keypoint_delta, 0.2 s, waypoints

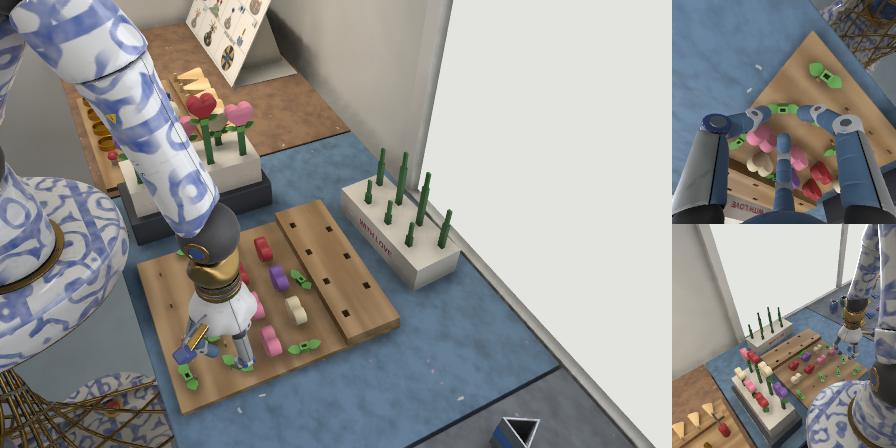R -133 718 445, 0 100 0, -60 0 80, 35, tips 0 -25 146, 22 13 147, -22 12 147. Base. Camera 792, 2 71 70, 100 -4 0

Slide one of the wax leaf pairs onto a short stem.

R501515501496500504502500497t500500501i500500500m500500500 B500500500
